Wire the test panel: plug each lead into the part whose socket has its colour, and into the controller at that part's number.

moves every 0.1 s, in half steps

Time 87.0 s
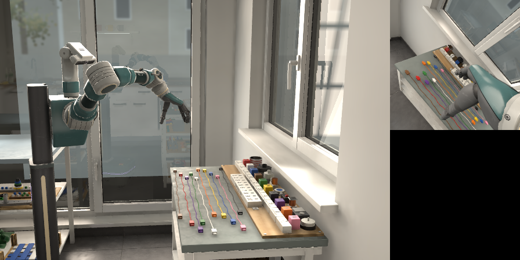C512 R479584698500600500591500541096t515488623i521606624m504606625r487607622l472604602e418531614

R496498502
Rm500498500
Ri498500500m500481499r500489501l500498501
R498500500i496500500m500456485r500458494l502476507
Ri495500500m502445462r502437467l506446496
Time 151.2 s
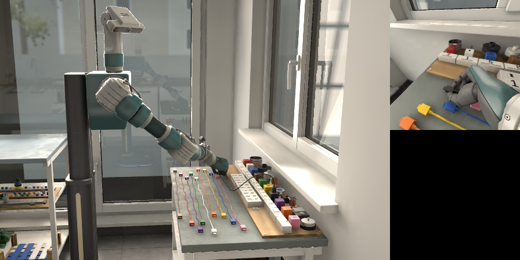C512 R534661737494579561599497513006t518532625i516561626m507544575r490540566l479539560e490600629

Rt498503499i501496499m500500499
Rt498508497i501492497m500500497r500501498l500500498
Rt498513495i502488495r500500497l501500497
Ri502489496m500500497
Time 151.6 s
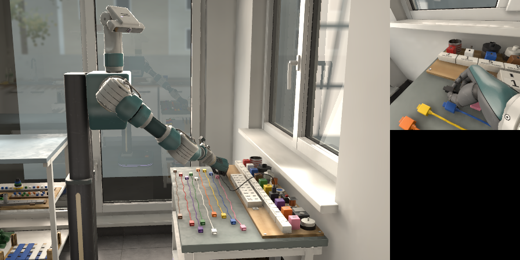C512 R534661737494579561599497513004t518532624i516559625m507544572r490540564l479539557e490600629

Rt498513496m500500497r500500497l501501497
Rm500500497r500500497
Rm500500497l500500498
Rm500500497r500500497l500500498
R500490498t498515496i502487496m500500497l500500498
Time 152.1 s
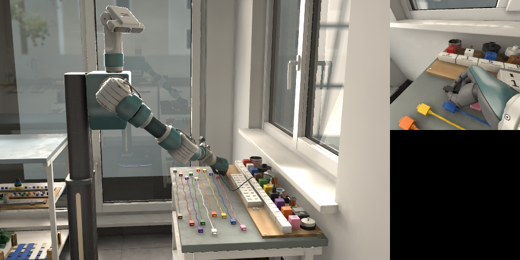C512 R534661737494579561599497513004t518532624i516559625m507544568r491540560l479540554e490600629

R500466496t498515495i502486495m500500497r500501497l500501498
R500436494494500500500t499513496i501488496m500500497l500501498e531470482
R497416486484500499500t501507498i501492498m500500497r499501498e545450483
R497412476476500497500i501493498m500501498r499501499l500501499e547440487
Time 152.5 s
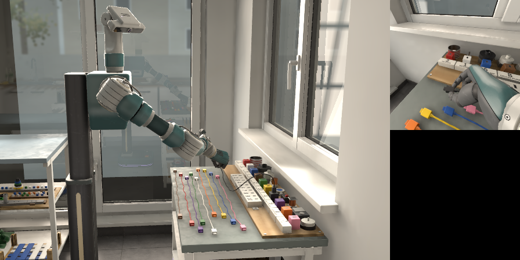C512 R535649735495582557599498513004t516533624i516560625m507544564r490541557l479541552e496594625

R498422464468500496500t501508498i501491497
R499436454464500496500t501510497i501489496r500502499
R499452446462500496500t501512497i502488496
R501464442462502498500t501514496i502487496
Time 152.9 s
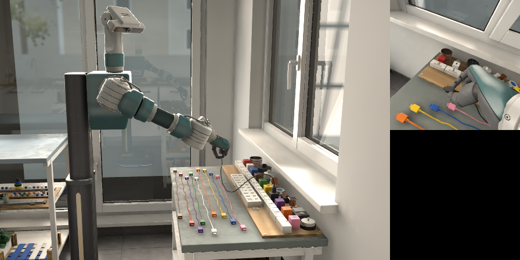C512 R535635726497593536599498513005t516533624i516560625m507545563r490543556l478542551e503583623

R503474440462502498500t502515495i503485495e522454497
R505480440460500496500
R509484439460500496500
R509490441462502496500
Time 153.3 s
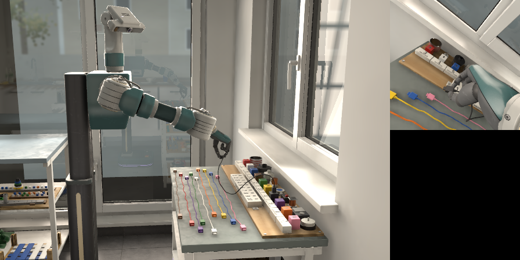C512 R537631712499600509599500513004t517534624i517560626m507545563r490543556l478542551e507574622

R513494441462502496500
R515496443462502496500t501512496i501487495
R519496443464502496500t501507498i500492497e502496502
R521502441464502496500t501506499i500493498e500500502
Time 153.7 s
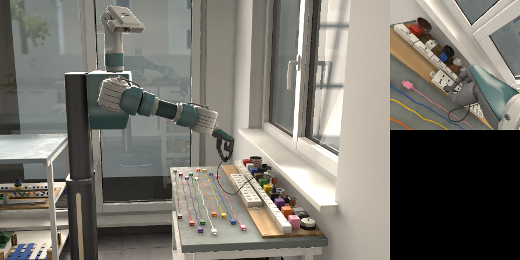C512 R540630698502598482599500511004t517533624i516560625m507545563r490543556l478542551e509571622

R529506438462502496500t500506498m500500501
R539508442462502496500i501494498r500500501e498500506
R547516443464502496500l500500501e494512508
R555528449470500496500t500507498i501493498e490524509
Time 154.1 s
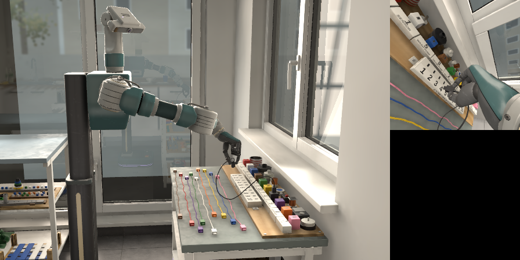C512 R549632684504590456599501510005t518533624i516560625m507545564r490543557l478542551e508571623

R564540460480500497500e487530511
R555550475
R534550490t500509498i501491498l501500499
R514536499t500511497i501489497m500500499r500500499
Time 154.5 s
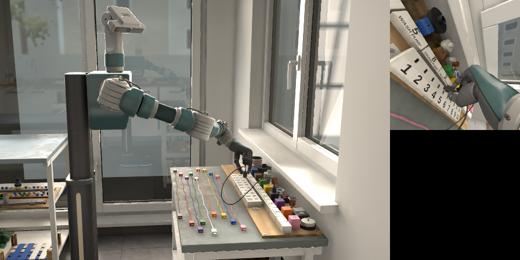C512 R560642677504585447600501510005t518533624i515561625m507545564r490543557l478542552e506577625

R502516502t501512497i502488496l500500499
R500502502t500507498i501492497
Rt500506499i501493498
Rt500506498i501494498m500500501l501500501
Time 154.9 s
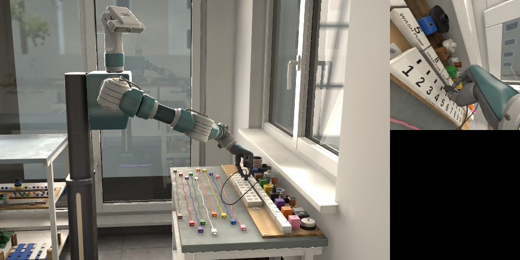C512 R560644677504585448599501510005t518533624i516560625m507545563r490543556l478542551e505578626

R496500502494500500500r500500501
R496504504486500499500e484514531
R496510506482498499500
R496512504484498501500
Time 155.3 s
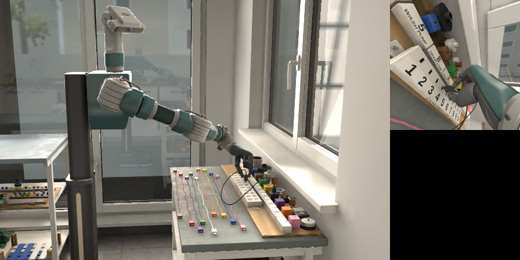C512 R560645678505582442599502510005t518533624i516560625m507545564r490543557l479542552e503580630

R498508502490500499500
R498506502m499499501l500499501
R498504500500500500500
hold
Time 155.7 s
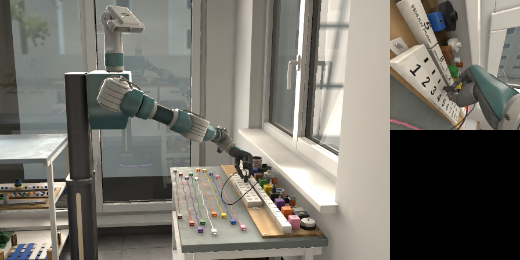C512 R560646678505578437599502511005t517533624i516560625m506544564r490543557l478541553e501580634

Rt501508498i501492498m500501500l500500499
Rt501510497i501490497m500501499r499500499l500501499
Rt501511497i501489497
R496502500508500502500t502515495i503485495m500500499
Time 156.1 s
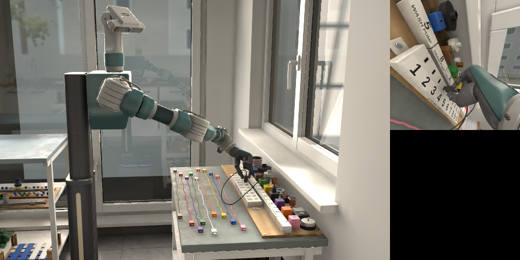C512 R560646678505578437599502511005t517533624i516560625m506545564r490543557l478541552e501580634

R496502500522500503500t502516495i503484494l500500499
R498502500534500504500t502516495
R496504500538500504500i502483494r500501499
R496504500538500504500i502484494
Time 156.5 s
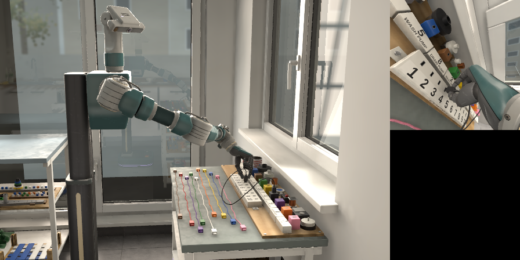C512 R560646679503587452599502511004t517533624i516560625m506545563r489543556l478542551e504582623

R498502498536500504500
R498500498538500504500
R496502496538500504500
R496502496538500504500t500516495
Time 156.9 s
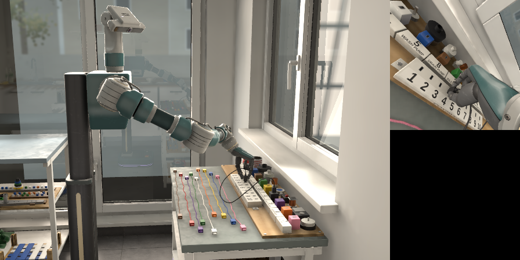C512 R560647679502597477599501511004t517533624i516560625m506545563r490543556l478542551e504585610

R498502498538500504500
R498502498530500502500
R496500498
R496500500
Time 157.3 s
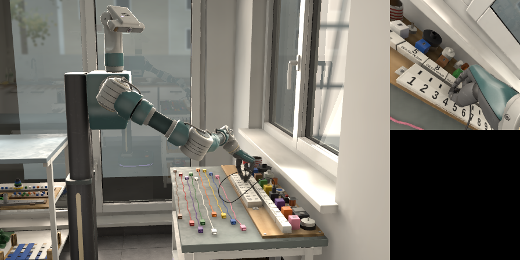C512 R560647679500600499599500511004t515533624i516560625m506545563r490543556l478542551e503588601

hold
hold
hold
hold
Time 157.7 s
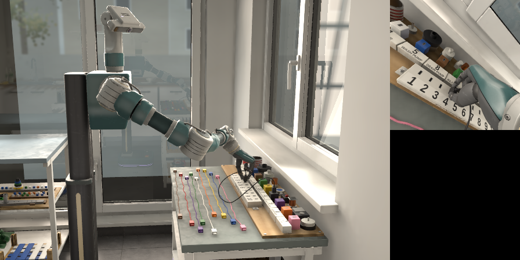C512 R560647679500600499599500511004t515533624i516560625m506545563r490543556l478542551e503588601

R498504500502502500500t502517494i503483494
R498506500502506500500
R498506500500508500500t502518494i503482493
R498508502500508500500
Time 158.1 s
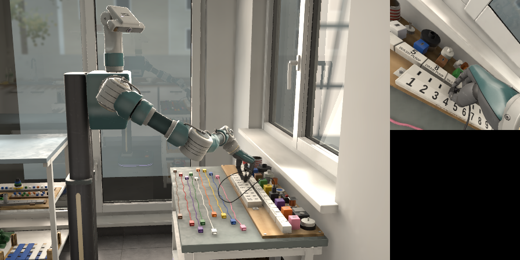C512 R561647678500600500600500507004t514533624i516560625m506545563r490543556l478542551e503589601

R496508500500500500500e502498500
R494508500500494500500
R498508498500504500500
R498510500500516500500
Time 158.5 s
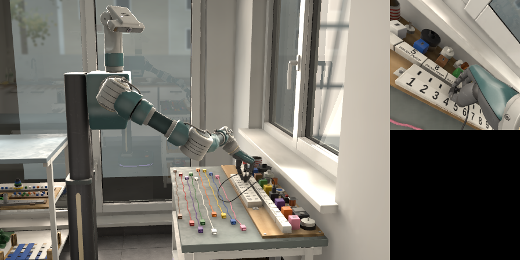C512 R561648678501600500600499507004t514533624i516559625m506545563r490543556l478542551e503588601

hold
R496510500500500500500
R496510496500494500500
R496510496500494500500
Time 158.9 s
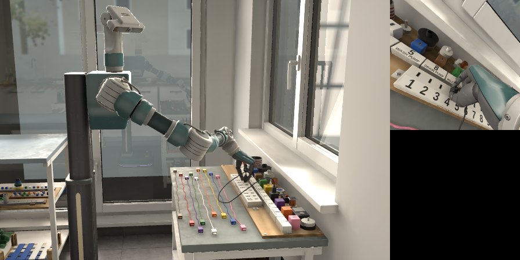C512 R560648679501600500600499504004t514533624i516560625m506545563r490543556l478542551e502589602

hold
hold
hold
hold
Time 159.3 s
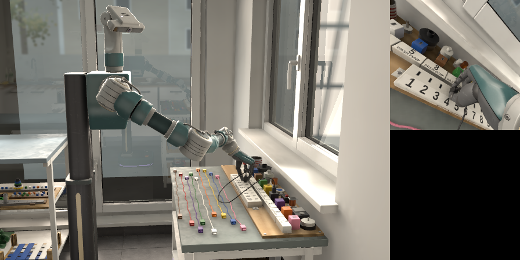C512 R560649678501600500600499505004t514533624i516559625m506545563r490543556l478542551e502589602

R496508500t503521493i504479492
R496510500498498502500t503524491i504476490
R494510500498502502500
R494512500500506500500t503525490i502476489
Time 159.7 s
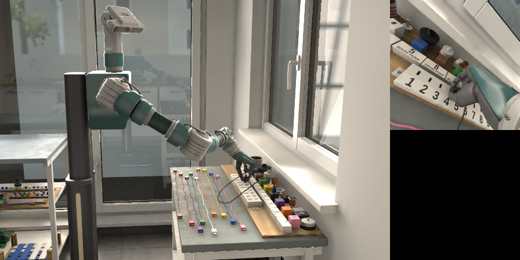C512 R560649678501600500600499505003t516534624i520559625m506545563r490543556l478542551e502589602

R494514500500498500500
R496514500500490500500
R498516496500488500500
R500516496500492500500
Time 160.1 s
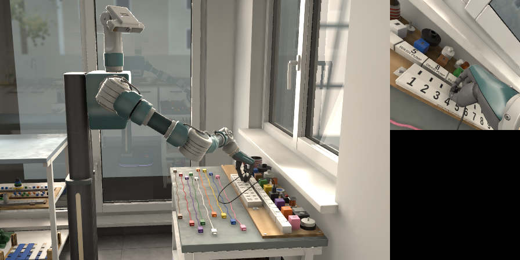C512 R560649679501600500600498508003t514534624i516559625m506545563r490543556l478542551e502589601

R500518496498500502500
R498518496498508502500
R498520496498510500500
R496520496
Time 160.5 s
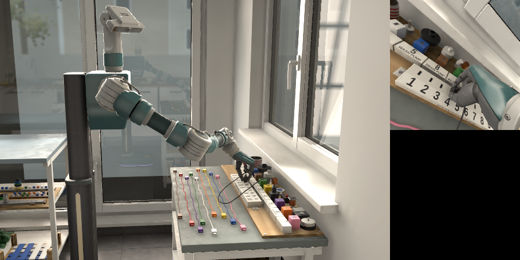C512 R560649679502600500600498506003t514534624i516559625m506545563r490543556l478542551e502589602

hold
hold
R496520494500512502500t504529488i506472487
R494520492500520502500t505533484i507468483
